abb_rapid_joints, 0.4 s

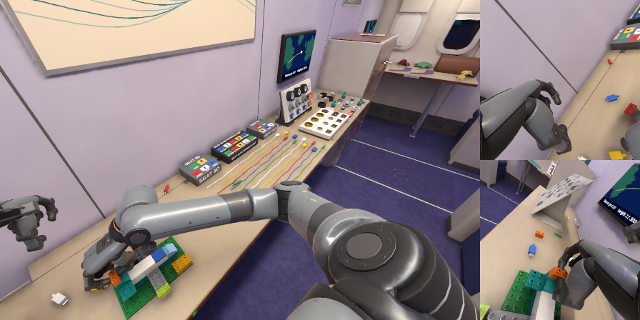R joints 44 37 -55 114 67 -60 -11, 469 68 861, -1 7 -100, 14 99 7, 3, tips 17 31 107, 25 57 109, 6 45 63, -14 43 56. L joints 99 75 -105 122 59 -48 74, 594 142 981, 0 -1 -100, -99 17 0, 25, tips 17 -18 108, 27 -75 109, 6 -44 75, -13 -40 67. Torso joints 620. Base. Head -38 38. Camera 117 -54 1388, 62 -49 -61, -62 -79 0
T_ROB_R: MoveAbsJ [44.0,37.3,-55.4,113.6,66.6,-59.8,-10.7], vmax, fine, tool0;
T_ROB_R: g_MoveTo 3.3;
T_ROB_R: Set_thumb [16.7,31.4,107.3];
T_ROB_R: Set_index [24.9,57.3,108.9];
T_ROB_R: Set_middle [5.6,45.2,63.3];
T_ROB_R: Set_ring [-13.6,43.2,56.0];
T_ROB_L: MoveAbsJ [99.3,74.8,-105.2,121.8,59.4,-47.9,74.0], vmax, fine, tool0;
T_ROB_L: g_MoveTo 25.0;
T_ROB_L: Set_thumb [16.9,-17.9,107.6];
T_ROB_L: Set_index [26.6,-75.2,109.0];
T_ROB_L: Set_middle [5.6,-43.6,74.7];
T_ROB_L: Set_ring [-13.1,-40.2,66.7];
Set_torso [620.4];
Set_base [0.0,0.0,0.0];
Set_head [-38.0,37.9];

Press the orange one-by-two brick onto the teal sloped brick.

T_ROB_R: MoveAbsJ [43.6,37.0,-55.9,113.0,66.1,-59.3,-11.1], vmax, fine, tool0;
T_ROB_R: g_MoveTo 0.0;
T_ROB_R: Set_thumb [21.7,48.3,99.1];
T_ROB_R: Set_index [23.9,40.3,97.3];
T_ROB_R: Set_middle [5.6,45.2,63.2];
T_ROB_R: Set_ring [-13.5,43.2,56.0];
T_ROB_L: MoveAbsJ [99.2,74.7,-105.2,121.5,59.6,-47.8,73.8], vmax, fine, tool0;
T_ROB_L: g_MoveTo 24.8;
T_ROB_L: Set_thumb [17.0,-18.0,107.6];
T_ROB_L: Set_index [26.8,-75.3,109.0];
T_ROB_L: Set_middle [5.6,-43.7,75.4];
T_ROB_L: Set_ring [-13.2,-40.2,66.8];
Set_head [-37.9,37.9];
